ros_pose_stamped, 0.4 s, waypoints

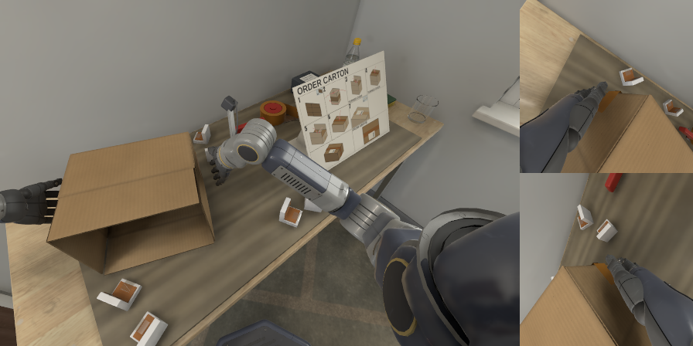R 538 10 172, 25 91 -33, 48 -41 -77, 29, tips 56 104 74, 27 144 97, 4 153 102, -18 145 97, -40 123 86. L 549 260 173, 17 -93 -33, -51 -37 77, 28, tips 56 -104 75, 27 -141 100, 4 -153 102, -17 -145 98, -40 -123 85. Base. Head -20 50. Camera 106 -25 620, 60 -22 -77, -34 -94 0
right_pose: {position: {x: 0.5379, y: 0.0101, z: 0.1719}, orientation: {x: -0.803, y: -0.140, z: -0.249, w: 0.523}}
right_gripper: {position: 0.0295}
right_thumb: {thumb_x: 0.0555, thumb_y: 0.1039, thumb_z: 0.0743}
right_index: {index_x: 0.0267, index_y: 0.1437, index_z: 0.0965}
right_middle: {middle_x: 0.0042, middle_y: 0.1530, middle_z: 0.1016}
right_ring: {ring_x: -0.0178, ring_y: 0.1446, ring_z: 0.0972}
right_little: {little_x: -0.0399, little_y: 0.1228, little_z: 0.0855}
left_pose: {position: {x: 0.5487, y: 0.2601, z: 0.1727}, orientation: {x: 0.798, y: -0.173, z: 0.224, w: 0.532}}
left_gripper: {position: 0.0283}
left_thumb: {thumb_x: 0.0561, thumb_y: -0.1037, thumb_z: 0.0746}
left_index: {index_x: 0.0267, index_y: -0.1409, index_z: 0.1003}
left_middle: {middle_x: 0.0039, middle_y: -0.1530, middle_z: 0.1023}
left_ring: {ring_x: -0.0174, ring_y: -0.1445, ring_z: 0.0977}
left_little: {little_x: -0.0397, little_y: -0.1227, little_z: 0.0846}
base: {forward: 0.0000, left: 0.0000, turn_left: 0.000}
head: {pan: -0.350, tilt: 0.872}

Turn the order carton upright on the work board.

right_pose: {position: {x: 0.5126, y: 0.0104, z: 0.1603}, orientation: {x: -0.739, y: -0.250, z: -0.409, w: 0.473}}
right_gripper: {position: 0.0300}
right_ring: {ring_x: -0.0177, ring_y: 0.1446, ring_z: 0.0971}
left_pose: {position: {x: 0.5236, y: 0.2612, z: 0.1616}, orientation: {x: 0.726, y: -0.279, z: 0.390, w: 0.493}}
left_gripper: {position: 0.0287}
left_index: {index_x: 0.0263, index_y: -0.1440, index_z: 0.0959}
left_middle: {middle_x: 0.0038, middle_y: -0.1531, middle_z: 0.1022}
left_ring: {ring_x: -0.0173, ring_y: -0.1441, ring_z: 0.0977}
left_little: {little_x: -0.0398, little_y: -0.1231, little_z: 0.0843}
base: {forward: 0.0001, left: -0.0002, turn_left: 0.000}
head: {pan: -0.352, tilt: 0.872}
